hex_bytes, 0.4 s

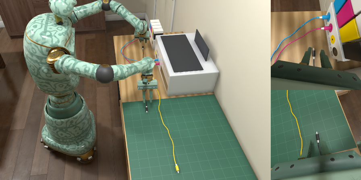R 71 1034 987, 3 87 -49, -100 0 -6, 27. L 61 1031 1614, 11 87 49, 98 0 -21, 29. Base. Camera 1935, 0 69 72, 100 0 0

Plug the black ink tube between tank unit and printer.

88981B8537A480B89AC127AA80C7FC84580F79ABB7800800800
